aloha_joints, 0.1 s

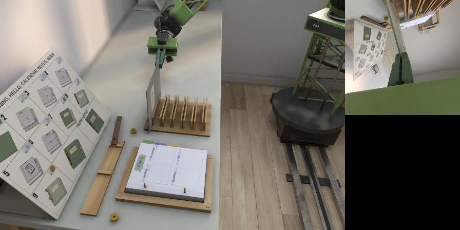R joints 17 64 66 -82 -57 52, 1212 -136 155, 71 65 -26, -67 74 0, 2. Torso joints 634. Base. Camera 1727 563 659, -49 -59 -64, -77 64 1
[0.290, 1.114, 1.154, -1.426, -0.989, 0.907, 0.02, 0.634, 0.000, 0.000, 0.000]

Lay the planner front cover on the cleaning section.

[0.286, 1.103, 1.150, -1.431, -0.985, 0.922, 0.00, 0.635, 0.000, 0.000, 0.000]
